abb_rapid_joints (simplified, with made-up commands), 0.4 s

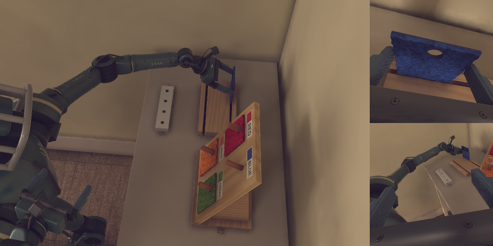R joints 70 53 -3 137 -64 65 22, 257 -107 409, 26 96 -14, 96 -27 -5, 110. L joints 73 61 -66 51 -83 35 -22, 679 573 101, 86 -1 -51, 0 -100 0, 103. Torso joints 344. Base. Camera 572 -624 1342, -3 62 -79, 100 8 2
T_ROB_R: MoveAbsJ [69.5,52.7,-2.9,136.7,-63.7,64.8,22.2], v10, fine, tool0;
T_ROB_R: g_MoveTo 110.0;
T_ROB_L: MoveAbsJ [73.3,61.2,-65.7,51.1,-83.4,35.1,-21.7], v10, fine, tool0;
T_ROB_L: g_MoveTo 103.1;
Set_torso [344.5];
Set_base [0.0,0.0,0.0];

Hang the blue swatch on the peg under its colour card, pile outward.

T_ROB_L: MoveAbsJ [81.8,67.4,-70.5,72.2,-100.2,44.8,5.0], v300, fine, tool0;
T_ROB_L: g_MoveTo 99.2;
